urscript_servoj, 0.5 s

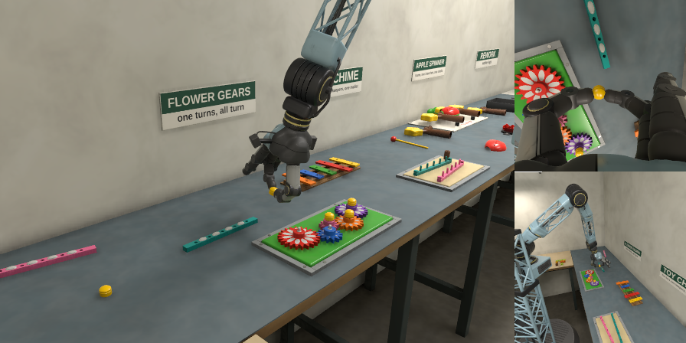R joints 65 48 31 120 84 -22 -56, 547 -395 89, 21 -20 -96, 20 -95 24, 15, tips 0 -22 157, 30 104 173, 0 16 160, -30 94 176. Torso joints 587. Base. Camera 765 534 478, -18 -93 -33, -98 19 0
servoj([1.1270, 0.8444, 0.5477, 2.0987, 1.4632, -0.3886, -0.9810])
rq_move(230)
set_thumb([0.000, -0.022, 0.157])
set_index([0.030, 0.104, 0.173])
set_middle([0.000, 0.016, 0.160])
set_ring([-0.030, 0.094, 0.176])
set_torso([0.587])
set_base([0.000, 0.000, 0.0000])

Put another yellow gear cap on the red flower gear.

servoj([1.1196, 0.8797, 0.6620, 2.1328, 1.9023, -0.5545, -1.0940])
rq_move(255)
set_thumb([0.000, -0.010, 0.151])
set_index([0.030, 0.108, 0.170])
set_middle([0.000, -0.003, 0.149])
set_base([0.000, 0.000, 0.0003])
